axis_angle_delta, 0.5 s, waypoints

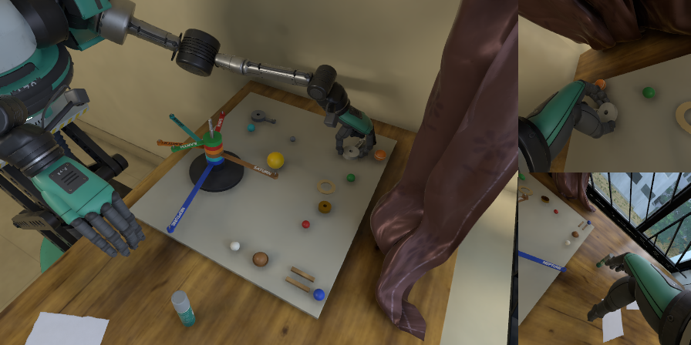R 462 -119 172, 0 0 -100, 100 0 0, 96, tips 15 -12 123, 21 106 124, 4 106 125, -13 107 122, -28 104 102. L 724 412 24, -1 1 -100, -90 -43 0, 36, tips 15 -21 124, 24 -72 125, 6 -73 125, -10 -41 63, -21 -39 57. Base. Camera 835 -269 641, -34 58 -74, 86 50 0

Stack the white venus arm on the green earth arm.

right position: 0.1 0.0 0.0; rotation: -0.81 -0.58 -0.04 0.2
left position: 0.0 -0.1 1.4; rotation: -0.11 0.99 0.00 0.1; gripper: 2.1; thumb: 0.1 -1.9 -0.4; index: -0.1 1.0 -0.2; middle: 0.0 1.0 -0.3; ring: -0.1 0.0 -0.5; little: 0.0 0.0 -0.3
base: 0.0 0.0 0.0
